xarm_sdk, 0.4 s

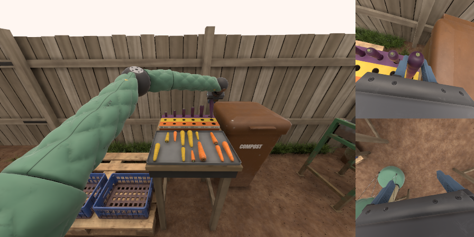R 426 -606 294, 0 0 -100, 0 -100 0, 110. L 1062 -57 190, 65 14 -75, 21 -98 0, 34. Base. Head 12 27. Camera 149 14 500, 87 19 -46, 21 -98 -1
right.set_servo_cartesian([425.6, -605.6, 294.3, -179.9, 0.1, 0.0])
right.set_gripper_position(850)
left.set_servo_cartesian([1062.1, -57.0, 189.9, -179.9, -41.7, 11.9])
left.set_gripper_position(264)
base.move(0.0, 0.0, 0.0)
head.move(12.2, 27.1)

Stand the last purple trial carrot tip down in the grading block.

right.set_servo_cartesian([425.5, -605.9, 294.2, -179.9, 0.1, 0.0])
left.set_servo_cartesian([1081.1, -59.8, 200.8, -180.4, -59.3, 11.9])
left.set_gripper_position(228)
